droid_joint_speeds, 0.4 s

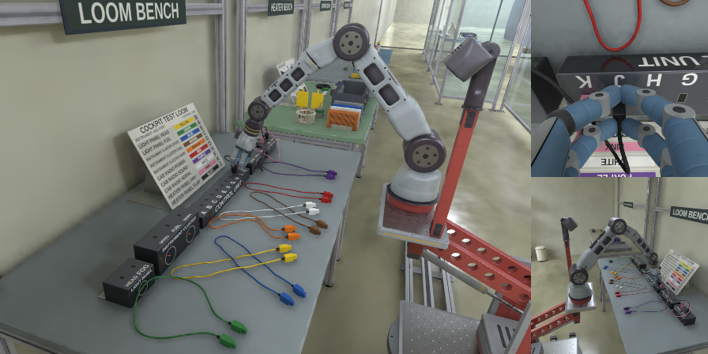R joints -4 36 101 -4 24 -83, 928 40 83, 33 0 -94, 0 100 0, 0, tips 18 -4 147, 18 6 147, -18 8 147, -18 -9 147. Torso joints 415. Base. Camera 420 1260 679, 28 -86 -44, -94 -33 4

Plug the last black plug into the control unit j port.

[0.00, 0.04, 0.01, -0.01, -0.05, 0.01, 1.00, 0.000, 0.000, 0.000, 0.000, 0.000, 0.000, 0.000, 0.000, 0.000, 0.000, 0.000, 0.000, 0.000, 0.000, 0.000, 0.000]
